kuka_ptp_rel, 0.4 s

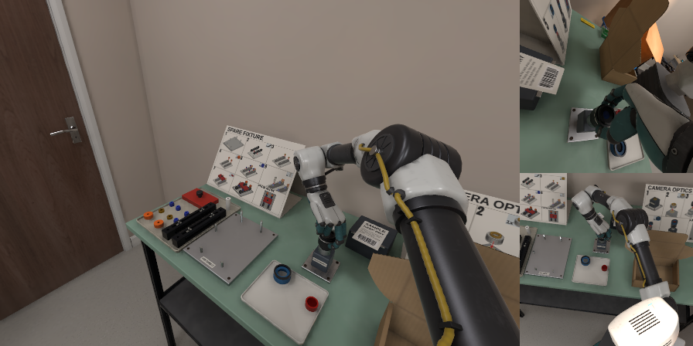R joints -53 141 53 -35 100 -19, 434 -477 976, -1 -1 -100, -100 6 1, 38, tips 15 20 124, 24 74 126, 6 73 125, -10 42 57, -22 42 51. Torso joints 289. Base. Camera 114 -52 1418, 76 -46 -45, -50 -86 4

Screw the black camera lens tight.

PTP_REL {A1 0.07, A2 -8.94, A3 -2.01, A4 20.07, A5 -1.99, A6 36.89}
GRIP(23.5)
